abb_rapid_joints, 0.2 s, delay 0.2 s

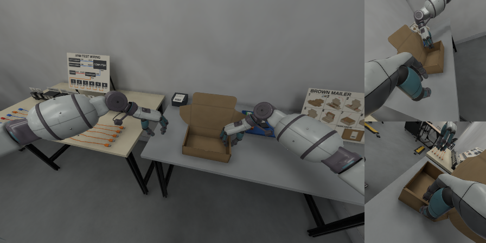R joints 82 40 -66 85 98 -70 -61, 731 -124 66, 0 1 -100, -8 100 1, 8, tips 23 41 153, 30 70 155, 6 68 155. L joints 70 68 -53 112 94 -50 -29, 641 262 154, 6 -12 -99, -49 86 -13, 32, tips 21 -32 153, 30 -84 155, 6 -85 154. Torso joints 468. Base. Camera 203 19 656, 73 18 -66, 24 -97 0
T_ROB_R: MoveAbsJ [82.4,40.0,-65.6,84.7,98.0,-70.0,-60.6], vmax, fine, tool0;
T_ROB_R: g_MoveTo 8.0;
T_ROB_R: Set_thumb [22.6,40.7,153.3];
T_ROB_R: Set_index [29.8,70.2,154.9];
T_ROB_R: Set_middle [6.1,68.0,154.6];
T_ROB_L: MoveAbsJ [69.6,68.4,-53.1,112.1,94.4,-50.0,-29.5], vmax, fine, tool0;
T_ROB_L: g_MoveTo 31.6;
T_ROB_L: Set_thumb [20.9,-32.2,152.8];
T_ROB_L: Set_index [29.8,-83.9,154.5];
T_ROB_L: Set_middle [5.9,-84.5,154.0];
Set_torso [468.2];
Set_base [0.0,0.0,0.0];

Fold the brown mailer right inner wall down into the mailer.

T_ROB_R: MoveAbsJ [83.8,40.6,-64.6,86.4,98.4,-71.7,-58.7], vmax, fine, tool0;
T_ROB_R: g_MoveTo 28.6;
T_ROB_R: Set_thumb [21.7,30.0,153.3];
T_ROB_R: Set_index [29.8,82.1,154.9];
T_ROB_R: Set_middle [6.1,82.1,154.5];
T_ROB_L: MoveAbsJ [69.6,68.5,-53.1,112.2,94.4,-49.9,-29.5], vmax, fine, tool0;
T_ROB_L: g_MoveTo 31.1;
T_ROB_L: Set_thumb [21.1,-32.4,153.4];
T_ROB_L: Set_index [29.8,-83.7,153.9];
